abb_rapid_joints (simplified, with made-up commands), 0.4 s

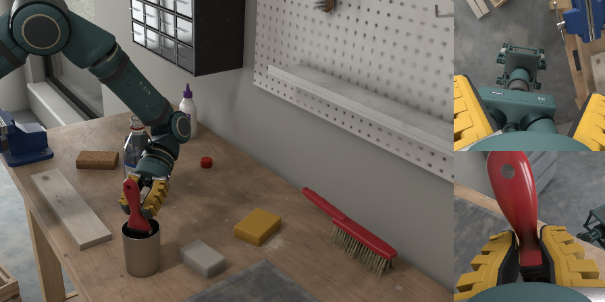R joints 79 31 5 94 -52 89 -26, 31 -637 159, -82 30 -48, 35 94 0, 20. L joints -35 22 1 89 -17 82 40, 465 -14 427, 0 0 -100, 0 -100 0, 87. Torso joints 181. Camera -804 -752 714, 89 -6 -46, -5 -100 2
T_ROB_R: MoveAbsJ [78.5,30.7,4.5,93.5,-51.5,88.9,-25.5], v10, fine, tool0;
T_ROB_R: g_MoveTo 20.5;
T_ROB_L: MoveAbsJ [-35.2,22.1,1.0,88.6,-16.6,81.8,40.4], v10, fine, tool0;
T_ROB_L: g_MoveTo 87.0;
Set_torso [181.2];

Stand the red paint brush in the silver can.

T_ROB_R: MoveAbsJ [79.9,30.5,4.8,94.8,-50.6,84.4,-25.5], v40, fine, tool0;
T_ROB_R: g_MoveTo 11.6;
T_ROB_L: MoveAbsJ [-35.2,22.1,1.0,88.6,-16.6,81.8,40.3], v10, fine, tool0;
